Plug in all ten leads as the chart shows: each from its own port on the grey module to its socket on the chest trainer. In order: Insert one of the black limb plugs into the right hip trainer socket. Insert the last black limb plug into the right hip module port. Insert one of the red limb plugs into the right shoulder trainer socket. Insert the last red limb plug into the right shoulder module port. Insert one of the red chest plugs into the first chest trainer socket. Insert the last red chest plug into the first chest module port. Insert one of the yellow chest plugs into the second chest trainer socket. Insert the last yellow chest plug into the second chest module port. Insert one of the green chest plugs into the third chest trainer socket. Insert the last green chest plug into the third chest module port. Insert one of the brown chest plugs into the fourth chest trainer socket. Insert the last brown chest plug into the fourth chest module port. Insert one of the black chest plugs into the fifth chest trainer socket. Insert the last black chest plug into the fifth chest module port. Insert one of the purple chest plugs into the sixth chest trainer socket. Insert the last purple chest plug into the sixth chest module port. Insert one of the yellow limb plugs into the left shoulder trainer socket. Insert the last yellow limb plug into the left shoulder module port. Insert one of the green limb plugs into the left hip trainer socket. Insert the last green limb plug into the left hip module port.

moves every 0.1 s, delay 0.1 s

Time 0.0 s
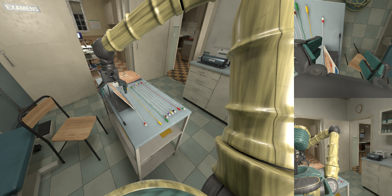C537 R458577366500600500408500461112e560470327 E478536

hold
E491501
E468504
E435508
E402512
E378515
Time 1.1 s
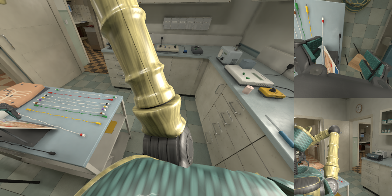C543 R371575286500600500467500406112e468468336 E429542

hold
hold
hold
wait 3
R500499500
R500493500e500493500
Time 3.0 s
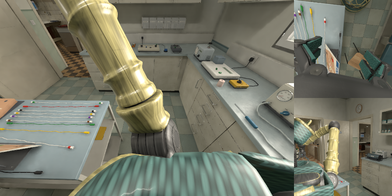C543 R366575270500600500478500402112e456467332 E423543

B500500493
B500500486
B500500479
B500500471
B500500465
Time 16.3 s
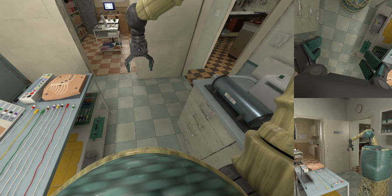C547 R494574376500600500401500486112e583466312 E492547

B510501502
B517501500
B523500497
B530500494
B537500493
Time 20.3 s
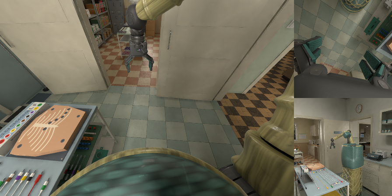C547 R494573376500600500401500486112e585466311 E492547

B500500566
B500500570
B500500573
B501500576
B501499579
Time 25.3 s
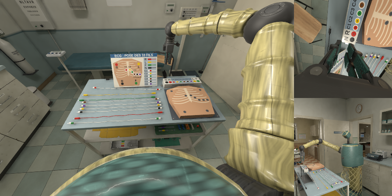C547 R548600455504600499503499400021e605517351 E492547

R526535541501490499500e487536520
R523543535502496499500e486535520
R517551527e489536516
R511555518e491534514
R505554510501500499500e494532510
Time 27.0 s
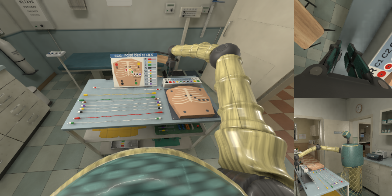C547 R562643476506600501517500401021e596551366 E492547

hold
hold
R497503500501501500500
R493506500501503500500
R491509499500505499500
R490509499500507499500
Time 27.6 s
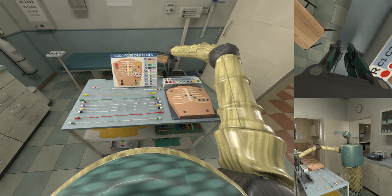C547 R560645476506600501513500401021e595551367 E492547

R491508499500506500500
R493506500500504500500
R496504500
hold
hold
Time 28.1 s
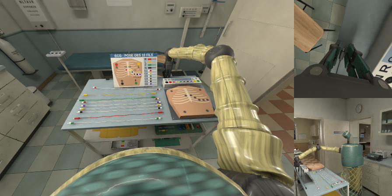C547 R557648476506600500506500400021e591553368 E492547

hold
hold
R498501500
R498503499
R498503499
R498503499
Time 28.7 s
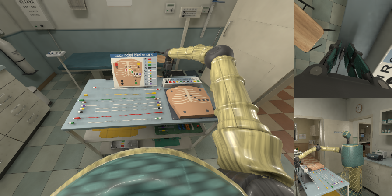C547 R556649476506600501506500400021e591553368 E492547

R497503499
R497503499
R498503499
R498503499
R498503499
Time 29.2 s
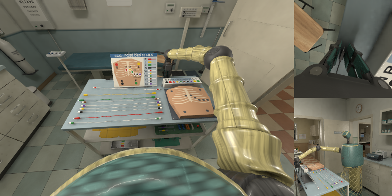C547 R555651475506600500506500400021e591554368 E492547

R498503499
R498503499
R500499500
hold
hold
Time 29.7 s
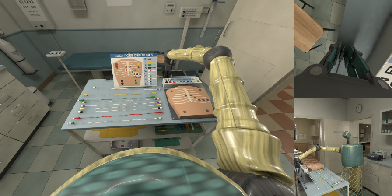C547 R555652475506600501506500400021e590554368 E492547

hold
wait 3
R499499499500500500479
hold
hold
R500499500
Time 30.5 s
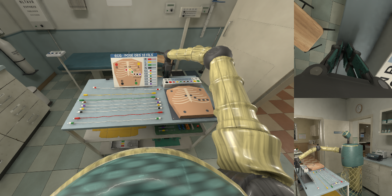C547 R555652475506600501506500400014e590554368 E492547

hold
hold
R507497500
R516495500
R526496500
R533498501
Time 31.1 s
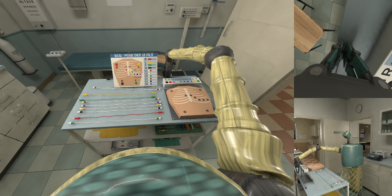C547 R558651475506600501506500400014e592553368 E492547

R538499501
R538499501e521505493
R538499500e520505494
R538500500
R538500501
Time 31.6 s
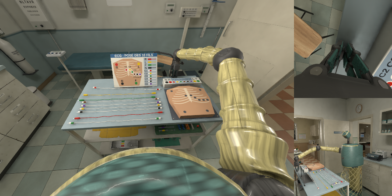C547 R578650476506600501506500400014e602555365 E492547

R538499501
R538499501
R538499500500499500500
R537499500
R535500501e511509495
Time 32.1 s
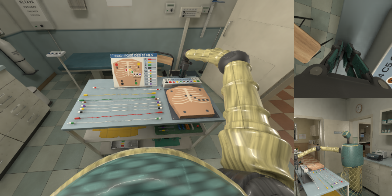C547 R599651477506600500507500400014e609557363 E492547

R526502501e508510496
R518504500
R509502500
hold
hold
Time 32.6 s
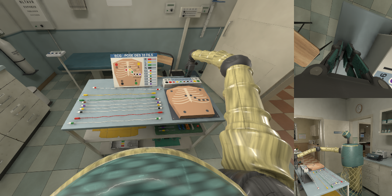C547 R612652478506600500507500400014e613561361 E492547

hold
R499499500500500500510
R499499500500500500507
hold
hold
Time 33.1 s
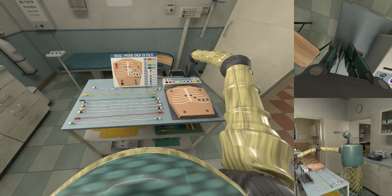C547 R612652478506600500507500400021e613561362 E492547

R499498499
R499494499501500497500
R498490500501500494500
R495488500501500487500
R493491500501500480500
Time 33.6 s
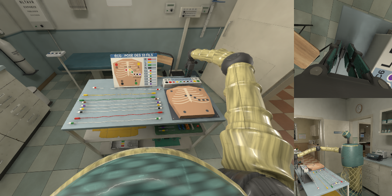C547 R612649478513599502507501400021e612559361 E492547

R490491501501500475500
R489492500501500472500
R489492500502500470500e457490513
R489493500502500469500
R488494500501500469500
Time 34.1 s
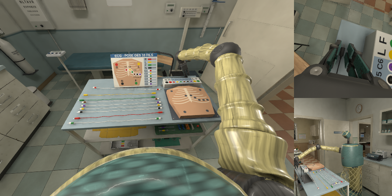C547 R608645478558582505507501400021e596549366 E492547

R487495500501500469500
R488497500502500472500
R490498500502500476500e462523509
R491498500501500482500
R492499500500500488500
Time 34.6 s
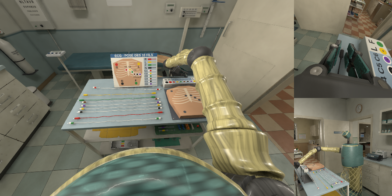C547 R603643478588548507507501400021e571555372 E492547

R495498500500501493500
hold
hold
hold
hold
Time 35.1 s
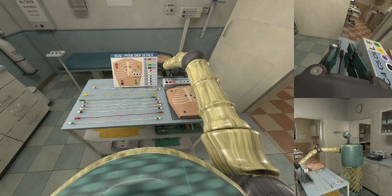C547 R601643478593537506506500400021e565560373 E492547

hold
R501499499
hold
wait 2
R499500500
R501501500500499500500
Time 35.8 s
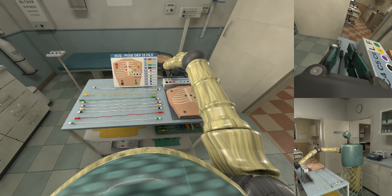C547 R601643478593537506506500400021e565560373 E492547

R502503500
R503503499
R502504499
R502504500500499501500
R503504500
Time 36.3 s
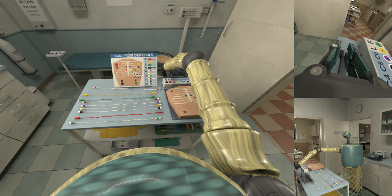C547 R602645478593537507507500400021e566560373 E492547

R503503499500500500500
R503503499
R503504499
R503504499
R502504499
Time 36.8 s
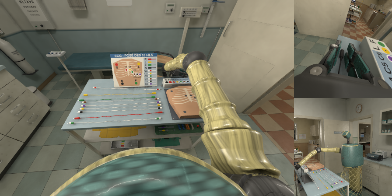C547 R604647477592538507508500400021e567561373 E492547

R502503499
R502503499
R502503500
R502503500
R503503499
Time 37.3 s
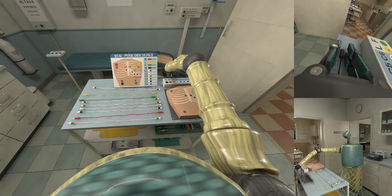C547 R606649477592538507508500400021e567563373 E492547

R503502499
R499499500
hold
R499499500
hold
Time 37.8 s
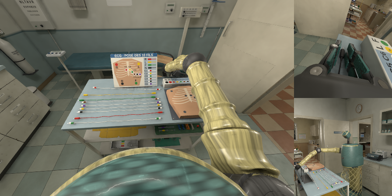C547 R606650477592538507508500400021e567563373 E492547

hold
hold
R499500500500500500479
hold
hold
hold
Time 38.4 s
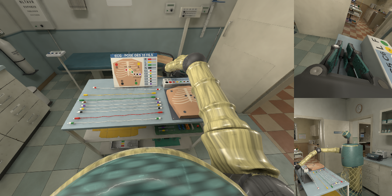C547 R606650477592538507508500400014e567563373 E492547

hold
hold
R502491500
R505482500
R506471500
R505462499
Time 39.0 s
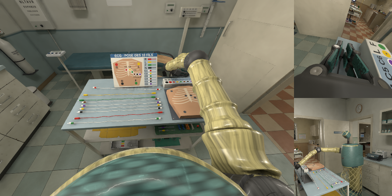C547 R607646477592538507508500400014e568560373 E492547

R502451499500498500500e510460493
R499443500500497500500e510454489
R498439499500497500500e507452487
R497437499500496500500e505452486
R496437499500496500500e505455485
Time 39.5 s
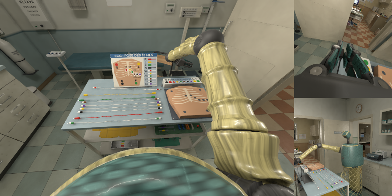C547 R608616477592538512513500401014e572538368 E492547

R497437499500496500500e505458483
R497437499500495500500e506458481
R497438499500494500500e507458478
R497437499500492500500e508458476
R497437498500490500500e511458473
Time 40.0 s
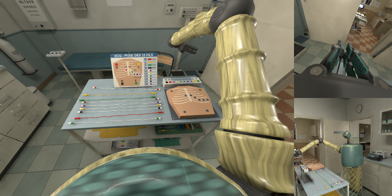C547 R606582477590538522524500403014e575513358 E492547

R497437498500487500500e514457470
R498437498500485500500e516458467
R498437498500484500500e519461465
R496438498500483500500e522464463
R492438499500481500500e523467462
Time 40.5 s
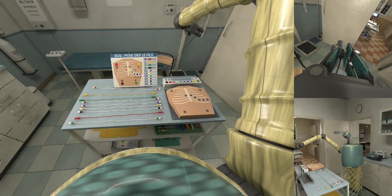C547 R605547476581537545548500413014e583491341 E492547

R484440500500479500500e522471463
R471447502500478500500e519477468
R459454504500477500500e515482473
R450462506500476500500e511488479
R446467507500476500500e509492485
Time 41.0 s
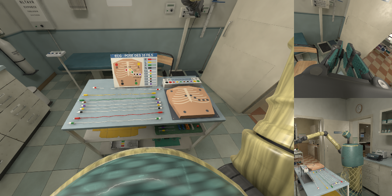C547 R590519477557538573579500439014e594477323 E492547

R445469507501477501500e508495490
R446468507501477501500e508498494
R452461506500480500500e506500497
R462453505500485500500e502501500
R474446503500491501500e497500501
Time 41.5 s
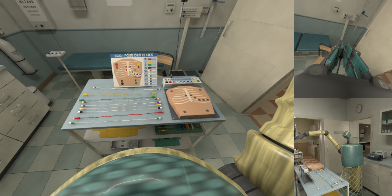C547 R562499479525537589596499474014e597474318 E492547

R484442501500495501500e493499502
R490441500e489498503
R493444500e485498505
R494452500e485499506
R495461500
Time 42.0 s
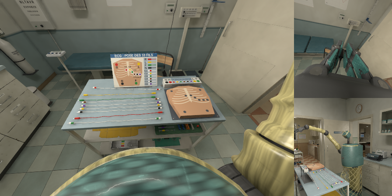C547 R555468480518538591598500480014e592473320 E492547

R497471500
R498480500
R498490500
hold
R500499499
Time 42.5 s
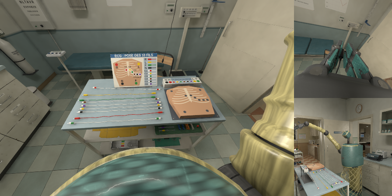C547 R554457480518537591598500480014e586473322 E492547

R500499499
hold
hold
hold
R498500498
